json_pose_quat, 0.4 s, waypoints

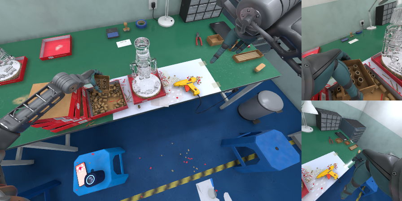R 609 -162 1204, 3 12 -99, 78 -62 -5, 96, tips 15 -12 123, 21 106 124, 4 106 125, -13 107 122. L 563 410 903, 17 -29 -94, -93 -35 -6, 96, tips 15 17 120, 21 -106 123, 4 -104 125, -12 -104 122. Base. Camera 220 14 1510, 43 10 -90, 23 -97 0
{"right": {"position": [0.609, -0.162, 1.204], "rotation": [0.047, -0.899, -0.433, -0.042], "gripper": 0.096, "thumb": [0.015, -0.012, 0.123], "index": [0.021, 0.106, 0.124], "middle": [0.004, 0.106, 0.125], "ring": [-0.013, 0.107, 0.122]}, "left": {"position": [0.563, 0.410, 0.903], "rotation": [0.073, 0.807, -0.565, 0.156], "gripper": 0.096, "thumb": [0.015, 0.017, 0.120], "index": [0.021, -0.106, 0.123], "middle": [0.004, -0.104, 0.125], "ring": [-0.012, -0.104, 0.122]}, "base": [0.000, 0.000, 0.000]}

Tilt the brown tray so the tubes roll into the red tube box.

{"left": {"position": [0.549, 0.410, 0.896], "rotation": [-0.005, 0.798, -0.599, 0.059], "gripper": 0.092, "thumb": [0.014, 0.014, 0.121], "index": [0.021, -0.105, 0.124], "middle": [0.004, -0.102, 0.126], "ring": [-0.012, -0.101, 0.122]}}
